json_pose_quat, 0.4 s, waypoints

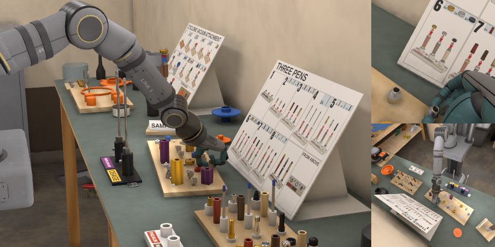R 628 187 794, 3 32 -95, 100 -10 0, 5, tips 14 26 90, 15 50 91, 5 37 60. Base. Camera 144 -1222 1339, 27 92 -28, 96 -29 -1
{"arm": {"position": [0.628, 0.187, 0.794], "rotation": [0.110, -0.731, -0.662, -0.123], "gripper": 0.005, "thumb": [0.014, 0.026, 0.090], "index": [0.015, 0.050, 0.091], "middle": [0.005, 0.037, 0.060]}, "base": [0.000, 0.000, 0.000]}

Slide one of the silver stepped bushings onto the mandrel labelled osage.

{"arm": {"position": [0.627, 0.187, 0.806], "gripper": 0.003, "thumb": [0.015, 0.027, 0.090], "index": [0.015, 0.048, 0.091], "middle": [0.005, 0.037, 0.057]}}
